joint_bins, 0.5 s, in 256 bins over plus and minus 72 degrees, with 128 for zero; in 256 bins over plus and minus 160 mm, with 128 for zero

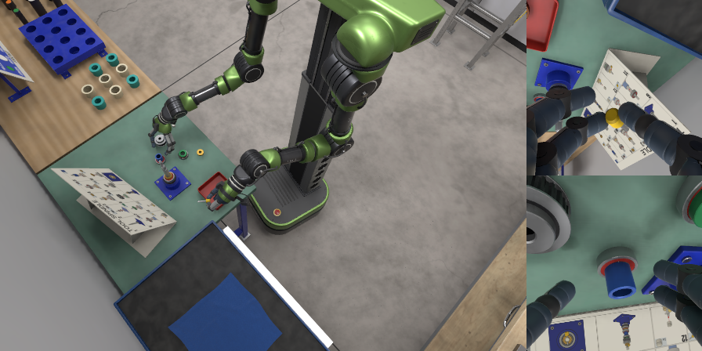R joints 8 2 75 -17 -33 -105, 590 -249 896, 44 38 -82, -52 85 12, 65, tips 0 -41 145, 12 40 147, -12 40 147. L joints -4 -14 126 -18 -52 -126, 524 182 1131, 51 -27 -82, 75 61 26, 12, tips 0 12 146, 12 -24 147, -12 -11 147. Torso joints 832. Base. Camera 591 595 2257, -23 -33 -92, -86 51 3

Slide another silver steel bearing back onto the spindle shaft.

124 133 116 120 133 138 131 128 128 128 128 128 128 128 128 128 128 128 128 128 128 128 0 128 128 128 128 128 128 128 128 128 128 128 128 128
